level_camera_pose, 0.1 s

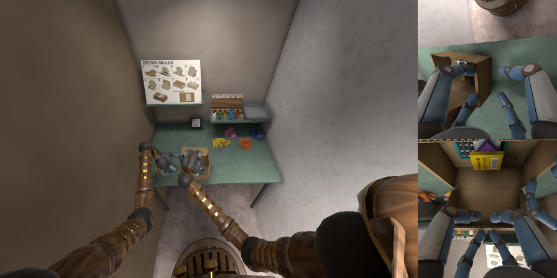R -99 799 571, 6 48 88, -68 -62 39, 44, tips 0 -32 175, 23 -1 175, -12 32 179, -32 13 181. L -238 907 537, 53 85 -1, -64 39 -66, 80, tips 0 50 179, 49 0 179, -2 -50 179, -50 0 179. Base. Head -8 47. Camera 974, 0 74 68, 100 0 0
R475700393506548588432438539044t500500500i500500500m500500500r500500500 L440727384553585499436539434080t500500500i500500500m500500500r500500500 B500500500 E500500

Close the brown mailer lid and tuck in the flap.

R475700388506563577433445550039t500494501i503500500m510489496r513490496 L441729384551586500435539434081i498507501m500499501
